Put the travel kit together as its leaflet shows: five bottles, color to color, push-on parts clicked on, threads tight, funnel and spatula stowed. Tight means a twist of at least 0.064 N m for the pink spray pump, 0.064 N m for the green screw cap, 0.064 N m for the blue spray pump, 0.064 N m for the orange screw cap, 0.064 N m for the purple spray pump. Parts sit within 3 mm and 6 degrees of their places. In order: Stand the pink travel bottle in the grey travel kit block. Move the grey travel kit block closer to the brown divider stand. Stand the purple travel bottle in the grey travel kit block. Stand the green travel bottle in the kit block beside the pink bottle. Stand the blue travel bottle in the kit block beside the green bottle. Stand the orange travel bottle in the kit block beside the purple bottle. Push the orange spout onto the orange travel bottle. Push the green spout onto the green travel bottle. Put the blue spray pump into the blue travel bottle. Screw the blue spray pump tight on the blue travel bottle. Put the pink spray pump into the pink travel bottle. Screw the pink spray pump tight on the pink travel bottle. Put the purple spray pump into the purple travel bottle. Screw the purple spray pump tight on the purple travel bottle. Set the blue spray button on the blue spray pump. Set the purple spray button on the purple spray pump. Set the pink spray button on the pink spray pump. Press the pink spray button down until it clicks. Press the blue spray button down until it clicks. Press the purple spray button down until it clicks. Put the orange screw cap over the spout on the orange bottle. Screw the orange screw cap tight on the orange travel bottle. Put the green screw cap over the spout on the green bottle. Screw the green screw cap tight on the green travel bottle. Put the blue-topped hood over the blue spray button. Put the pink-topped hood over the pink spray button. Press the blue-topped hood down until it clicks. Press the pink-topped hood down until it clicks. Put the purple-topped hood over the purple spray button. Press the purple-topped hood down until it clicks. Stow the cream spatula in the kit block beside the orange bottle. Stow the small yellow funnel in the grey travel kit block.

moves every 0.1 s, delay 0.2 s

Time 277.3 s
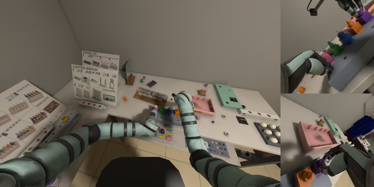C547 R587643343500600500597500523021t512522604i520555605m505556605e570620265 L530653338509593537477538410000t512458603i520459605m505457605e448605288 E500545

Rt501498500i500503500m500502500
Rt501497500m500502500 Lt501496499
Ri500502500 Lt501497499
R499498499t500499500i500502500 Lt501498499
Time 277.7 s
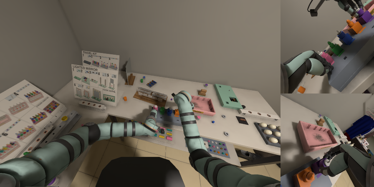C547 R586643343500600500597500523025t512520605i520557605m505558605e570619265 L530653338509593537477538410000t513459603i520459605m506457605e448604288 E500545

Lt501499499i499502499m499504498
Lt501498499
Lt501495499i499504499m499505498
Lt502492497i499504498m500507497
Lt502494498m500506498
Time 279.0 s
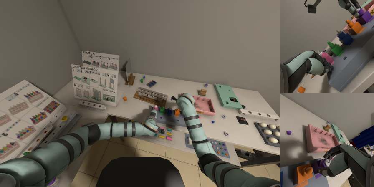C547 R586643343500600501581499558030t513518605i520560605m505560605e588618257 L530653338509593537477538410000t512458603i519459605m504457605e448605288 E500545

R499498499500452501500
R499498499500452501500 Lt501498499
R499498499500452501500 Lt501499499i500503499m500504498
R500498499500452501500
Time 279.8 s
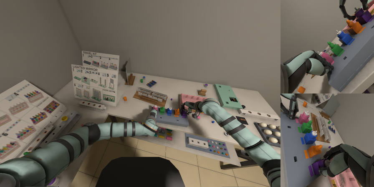C547 R586644342501600499451501587030t513518605i520560605m505560605e622594255 L529653338509593537477538410000t512458603i520459605m505457605e448604288 E500545

R499498501500452501500 Lt501497499i499503499
R499497501500452501500 Lt502493497i499504498m500507497
R499497500500453500500 Lt502492497i498505498
R499497499500454500500 Lt501495498i499504499m500506498
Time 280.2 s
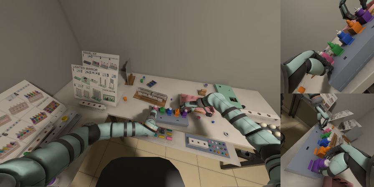C547 R586644342500600500409500541030t513518605i520560605m505560605e621591265 L529653338509593537477538410000t512458603i520459605m505457605e448605288 E500545

R499498499500462500500 Lt501494497
R499498500500473499500 Lt501496498m500505498
R499498500500486499500 Lt501498499i499502499m500504498
Lt501496499i499502499
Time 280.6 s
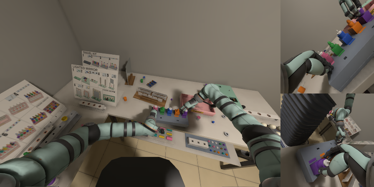C547 R586643342499600501403499475030t513518605i520560605m505560605e613588279 L529653338509593537477538410000t513458603i520459605m505457605e448605288 E500545

Lm499505498
Rt500504500i500498500m500498501 Lt501495498i498503499
Rt500506500i500495500m500496501 Lt501498499i499502499m500504498
Rm500496500 Lt501497499
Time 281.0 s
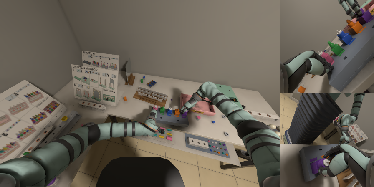C547 R586643342500600501407500463030t513518605i520560605m505560605e611587282 L529653338509593537477538410000t513458603i520460605m505457605e448605288 E500545

Rt500505500i500495500m500494500 Lt501496499i499503499m500505498
Rt500500499i500501500m500494500 Lt501495498
Rt500501500i500499500m500499500 Lt501497499
Rt500506498i500497499m500499498 Lt501498499i499502499m499504498
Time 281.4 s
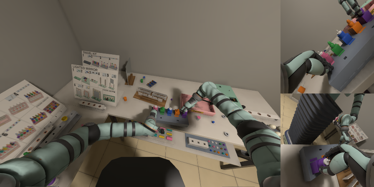C547 R586643342500600501407500464022t513521605i520556606m505556606e611587282 L529653338509593537477538410000t513458603i520460605m506457605e448605288 E500545

Rt501512498i499495499m500498498 Lm499505498
R499498499500501500500t501510498 Lt501497499i499503499
R499498499500509500500 Lt501495498i499503499m500506498
R499499499500519500500m500496499
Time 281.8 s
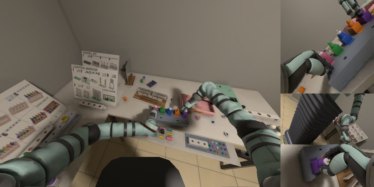C547 R586643342500600500407500464021t513522605i520556605m505556605e611587282 L529653338509593537477538410000t512458603i520460605m505457605e448605288 E500545

R499499499500530500500 Lt501496499m500505498
R499499499500538500500
R499499500500542500500t501510498i500495499 Lt501497499i499502499
R499499500500543501500t501511497i500494498m500495498e514509467 Lt501499499m500504498
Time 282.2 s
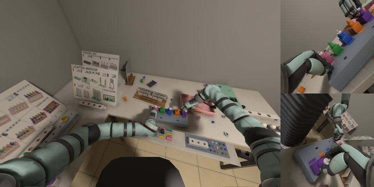C547 R586643342501600500400501499021t513523605i520556605m506556605e615588276 L529653338509593537477538410000t513458603i520460605m505457605e448605288 E500545

R499499500501542501500 Li499502499
R499499500501542500500 Lt501498499
R499499499500543500500i499495499e507503477 Lt501494498i498504499m499506498
R499499499500542501500 Lt501493498
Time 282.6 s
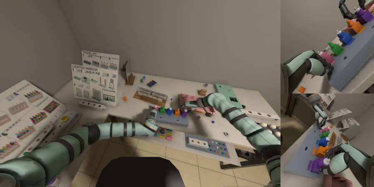C547 R586643342500600500420501560020t512523604i521556605m506555605e622591262 L529653338509593537477538410000t513459603i520460605m505457605e448605288 E500545

R499499500501542500500e493516485 Lt501494498
R499499500500543500500 Lt501496499i499503499m500505498
R499499500500543500500 Lt501497499
R499499500500543499500 Li499503499
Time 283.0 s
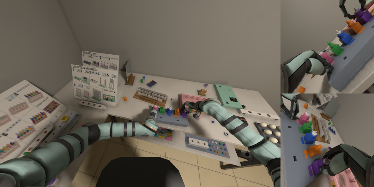C547 R586644342500600500472500596020t512523604i520556605m506555605e622595254 L529653338509593537477538410000t512458603i520460605m505457605e447605288 E500545

R499499500500543499500t503511497 Lt501499499i499502499m500504499
R499499499500543499500
R499499499500543499500
R499499500499543499500 Lt501496499i499503499m500505498
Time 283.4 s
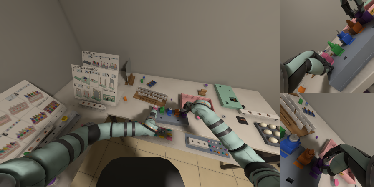C547 R586644342499600500537500593020t512523604i520556605m506555605e611607253 L529653338509593537477538410000t512458603i520459605m505457605e448605288 E500545

R499499499499543499500 Lt501494498
R498500499499541499500 Lt501495498
R497500499498533499500 Lt501498499i499502499m500504498
R498500498498524499500t501508498i499495499m499497499
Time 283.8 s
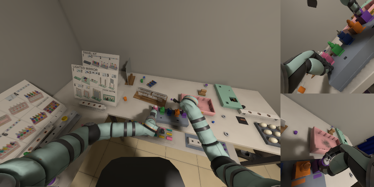C547 R587643342499600502586500550020t513523604i520556605m506555605e589618259 L530653338509593537477538410000t513458603i520460605m505457605e448605288 E500545

R498499498499513499500t500503500i500498500m500499500 Lt501497499
R498499499t500499500i500501500m500501500 Lt501495498i499503499m499505498
Rt500499500i500501500
Rt500498500i500502500m500502500
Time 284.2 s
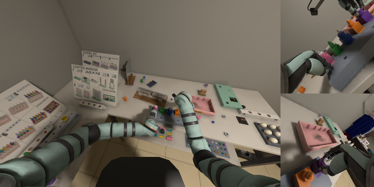C547 R587644342500600501598500522022t513522605i521556606m505556605e574619264 L530653338509593537477538410000t513459603i520460605m506457605e448605288 E500545

Rt500498500i500503500m500503500 Lt501495498
Rt500497500i500503500m500503500
hold
hold
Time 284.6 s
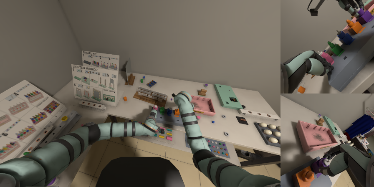C547 R586644342500600500597500522026t513520605i521559606m506558605e573619265 L530653338509593537477538410000t512458603i520460605m505457605e448605288 E500545

hold
Rm500501500
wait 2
R499499500500490500500
R499499500499478500500i499500500e531499489
R500498499500466500500
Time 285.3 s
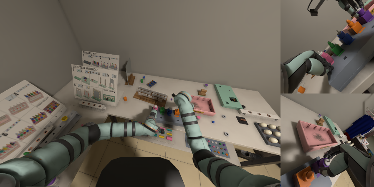C547 R586644342500600500597500525030t512518605i521561606m506561605e573619265 L530653338509593537477538410000t512458603i520460605m505457605e448604288 E500545

R500498499500457501500
R499498499500453501500e564478481
R499498499500452501500
R499499499500452501500
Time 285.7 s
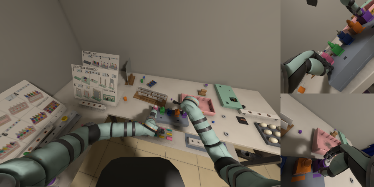C547 R586644342501600500562500578030t513518605i520561606m506561605e599614256 L530653338509593537477538410000t512458603i520460605m505457605e448605288 E500545

R499498499500452501500
R499498499500452501500
R499498499500452501500
R500497500500453501500e521469510
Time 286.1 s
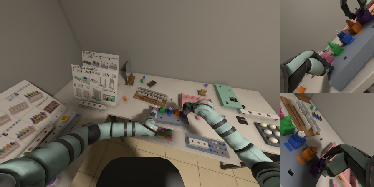C547 R586644342501600499503501600030t513518605i520561606m506561605e615603252 L529653338509593537477538410000t512458603i520460605m505457605e448604288 E500545

R500497500500453502500
R500497500500453501500e501487520
R500497501500453501500
R499498500499452501500
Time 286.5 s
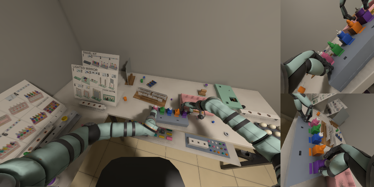C547 R586644342501600500429501570030t513518605i520561606m506561605e624589258 L529653338509593537477538410000t512458603i520460605m505457605e448604288 E500545

R498498500500452501500
R498497500500453501500
R499497500500454500500
R499498500500462499500 Lt501494498
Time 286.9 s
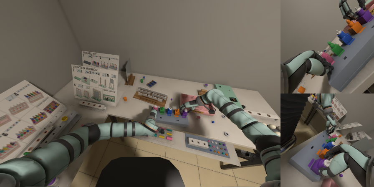C547 R586644342500600500401500514030t513518605i520561606m506561605e620589269 L529653338509593537477538410000t512458603i520460605m505458605e448605288 E500545

R499498500500473499500
R500498499500486499500 Lt501495498
Lt501497499
Li499502499
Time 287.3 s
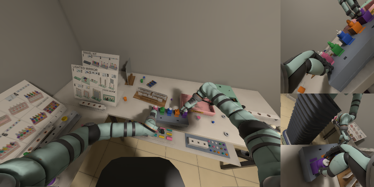C547 R586644342499600500407499464030t513518605i520561606m506561605e612586282 L530653338509593537477538410000t513458603i520460605m505457605e448605288 E500545

Rt500504500i500496500m500497500
Rt500506500i500494500m500495500
Ri500494500
Rt500501500i500494500m500495500
Ri500499499m500495500 Lm500504499
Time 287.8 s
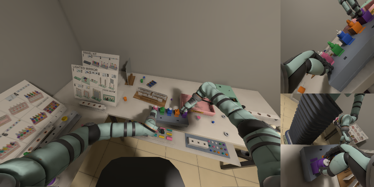C547 R586644342500600500407500463024t513521605i520557606m506557605e611586283 L529653338509593537477538410000t512458603i520460605m505458605e448605288 E500545

Rm500497500
Rt501507498i500496499m500500499
Rt501512497i500494499m500499499 Lt501498499
R499499499500501500500t501509498i500495499
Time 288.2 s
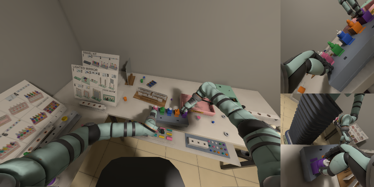C547 R586644342500600500407500463023t512519605i520555605m506554606e611586283 L529653338509593537477538410000t512458603i520460605m505458605e448605288 E500545

R499499499500509500500i499494499m499497499
R499499500500519500500t501509499 Lt501496499i499502499m500504498
R499499499500530500500 Li499503499m500505498
R499499499500538500500t501510498i499494498m500497499
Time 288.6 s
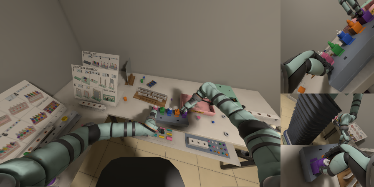C547 R586644342500600500405500469021t512522604i521555606m506555605e612586281 L529653338509593537477538410000t512459603i520460605m505458605e448605288 E500545

R499499499500542500500t502512497i499493498m500496499 Lt501498500i499501500m500503499
R499499500500543500500 Lt501500500
R499500500501543500500m500496498
R499500500501542500500e512502473 Lt500501500
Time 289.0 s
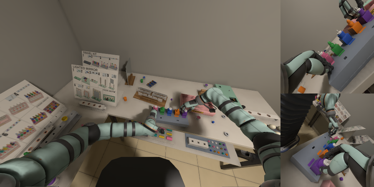C547 R586644342501600499403501523020t512522605i521554606m505555605e620588269 L529653338509593537477538410000t513458603i520459605m506458605e448605288 E500545

R499499499500542501500
R499499499500543500500e503507482 Lt500499500
R499500499500543500500
R499500500501542500500
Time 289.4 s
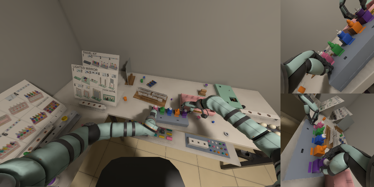C547 R586643342500600499436501577020t512522605i521554606m505555605e626588258 L529653338509593537477538410000t513458603i520459605m506457605e448605288 E500545

R499499500501543499500e480529493
R499499500500543499500 Lt500501500
R500500500500543499500
R500500500500543499500
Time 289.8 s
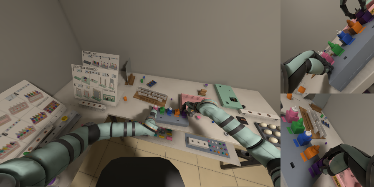C547 R586644342499600499496501600020t512522605i521554606m505555605e621597253 L529653338509593537477538410000t513458603i520459605m506457605e448605288 E500545

R499499499500544499500t503512497i498492498m500496499 Lt501500500
R499499499500544498500 Lt501498500
R499499499499543498500
R498499499499541499500 Lt501500500
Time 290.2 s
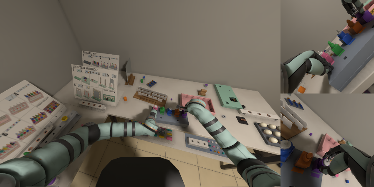C547 R586644342498600500559501581020t512522605i521554606m505555605e605610256 L529653339509593537477538410000t513459603i520459605m506458605e448604288 E500545

R498499499499533499500 Lt500501500
R498499499499524499500t502509498i499494498m500497499
R498499499499513499500t500503500i500498500m500499500 Lt501500500
Rt500499500i500501500m500501500
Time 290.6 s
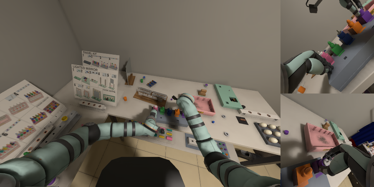C547 R587644342499600500594501534020t513522605i520554606m505555605e582618263 L530653338509593537477538410000t513458603i520459605m506457605e448605288 E500545

Rt500499500i500501500
Rt500498500i500502500m500502500 Lt500499500
Rt500498500i500502500m500503500
Rt500496500i499506500m500505500
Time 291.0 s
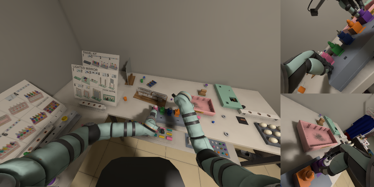C547 R586644342500600500597500523023t512520605i521556606m505556605e577619265 L530653338509593537477538410000t513458603i520459605m506457605e448605288 E500545

Rt500498499i499505499
Ri500503499m500502500 Lt500501500
hold
hold
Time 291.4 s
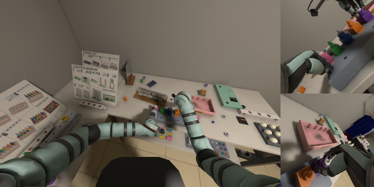C547 R586644342500600500597500523030t512517605i520561606m505560605e577619265 L530653338509593537477538410000t513458603i520459605m506457605e448605288 E500545

Ri500499500 Lt501500500
Lt501499500
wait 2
R500499499500491499500e517499495
R500499499501479499500
R500499499500467500500
R500499500500457501500
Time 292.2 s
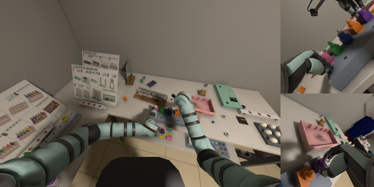C547 R587644342501600500594499533030t512518604i520560605m505561605e584618262 L530653338509593537477538410000t513458603i520459605m506457605e448605288 E500545

R500499499500453501500e564472482
R499499498499452501500
R499499499499452501500
R499498499500452501500
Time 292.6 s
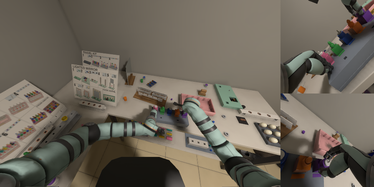C547 R586644342501600500555499583030t512518604i520560605m505561605e609608255 L529653338509593537477538410000t513458603i520459605m506457605e448604288 E500545

R499498499500452501500
R499498499500452501500
R500498500500452501500
R500498501500452501500e510475516
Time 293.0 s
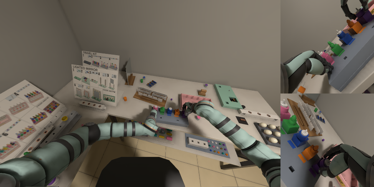C547 R586645342501600499494501600030t512518604i520560605m505561605e622596254 L529653339509593537477538410000t513458603i520459605m506457605e448605288 E500545

R500497501500453501500
R499497500499453501500
R499497500499452501500
R498498500500452501500
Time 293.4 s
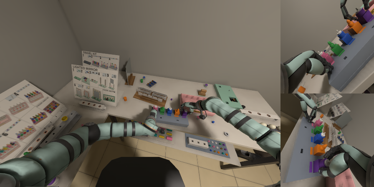C547 R586645342502600500429501571030t512518604i520560605m505561605e627585260 L529653339509593537477538410000t513458603i520459605m506457605e448605288 E500545

R498498500500453501500
R499498500499454500500
R499498500499462500500
R499498500500473499500
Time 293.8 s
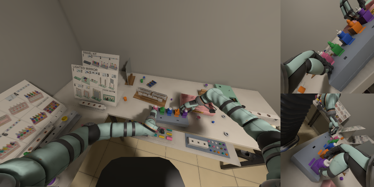C547 R586644342500600500400500497030t512518604i520560605m505561605e617585277 L529653338509593537477538410000t513458603i520459605m506457605e448605288 E500545

R499498499500486499500
hold
hold
Rt500502500i500498500m500498500
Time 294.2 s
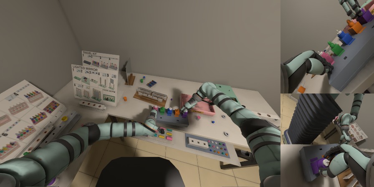C547 R586644341500600500407500464030t512518604i520560605m505561605e612584283 L530653338509593537477538410000t513458603i520459605m506457605e448605288 E500545

Rt500504500i500496500m500496500
Ri500496500m500496500
Rt500503500i500496500m500496500
Rt500498500i500496500m500496500
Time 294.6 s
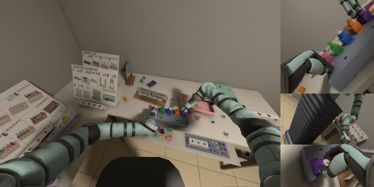C547 R586644342500600500407500464027t512519604i520559605m505559605e612584283 L529653338509593537477538410000t513458603i520459605m506457605e448605288 E500545

Ri500496500m500496500
Ri500495500m500501500
Ri500495500m500502500
Rt501502500i499500500m500499500
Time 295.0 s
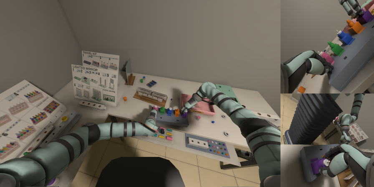C547 R586644342500600500407500464023t512518604i520554605m505554605e612584283 L529653338509593537477538410000t513458603i520459605m506457605e448605288 E500545

Rt501507499i499499499m500496499
R499499500500501500500t501508499
R499499500500507500500t501506499i500497499
R499498499500515500500t500507499i500495499m500496499
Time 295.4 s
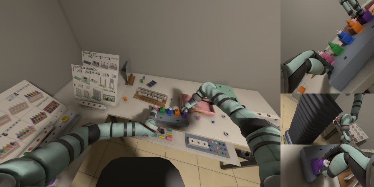C547 R586644342500600500407500464023t512518604i520553605m505554605e612584283 L529653338509593537477538410000t513458603i520459605m506457605e448605288 E500545

R500499499500525500500t501508499
R500499499500532500500t501509499i499495499m500495499
R499499499501535500500t502511498i499495498m500495498
R499499500501536500500t502512497i498494498m500494498
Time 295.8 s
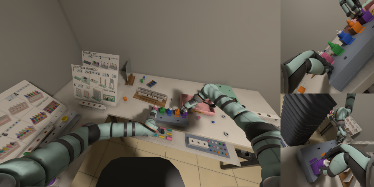C547 R586644342500600500401500486021t512519604i521552605m505553605e616585278 L529653338509593537477538410000t513458603i520459605m506457605e448605288 E500545

R499499500500535500500t502513497
R499499499500535500500
R500499499501536500500
R500499499501536500500
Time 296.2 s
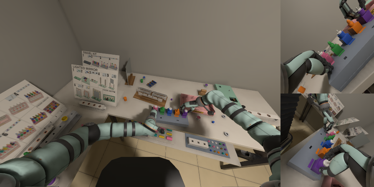C547 R586644342501600499411501545020t512520604i520552605m506553605e625585264 L529653338509593537477538410000t513458603i520459605m506457605e448605288 E500545

R499499499500535500500e505501485
R499499499500535500500
R498499499501536500500
R499500500501536500500
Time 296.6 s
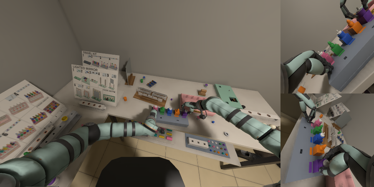C547 R586644342501600499442501581020t512520604i520552605m506553605e628584259 L529653338509593537477538410000t513458603i520459605m506457605e448605288 E500545

R499500500500536500500
R499499499500536500500
R500499499500536499500
R500499500500536499500
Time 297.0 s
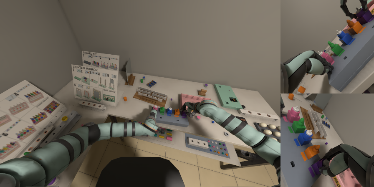C547 R586644342500600500493500600020t512520604i520552605m506553605e624591255 L529653339509593537477538410000t513458603i520459605m506457605e448605288 E500545

R499499499500536499500
R499499499500536499500
R499499499500536499500
R499499499499536499500t506512497m499492497
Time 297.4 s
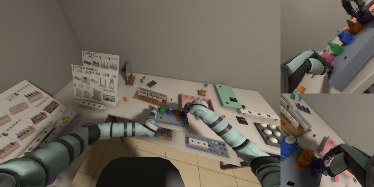C547 R586644342499600500546500589020t510520604i520552605m506554605e614603256 L529653338509593537477538410000t513458603i520459605m506457605e448605288 E500545

R499500499499536499500
R498499499499534499500
R498499498499528499500
R498500498499520499500t502511497i500497499m499488495
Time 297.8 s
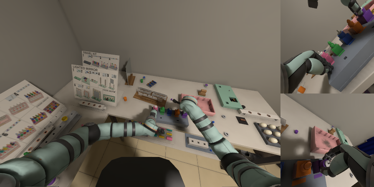C547 R587644342499600501589500547018t512522604i519550605m506555606e590616263 L530653338509593537477538410000t513458603i520459605m506457605e448605288 E500545

R498500498499511499500t499509498
R498499498t498506499i500497500
Ri500498500
hold
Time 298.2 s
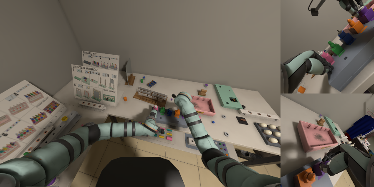C547 R587644342500600501597500523011t515527603i519546603m505554605e582617265 L530653338509593537477538410000t513458603i520459605m506457605e448605288 E500545

Rt499506498m500491497
Rt500502499m500497499
Rt500500499i500501500m500501500
R499499499t500499500i500502500m500502500
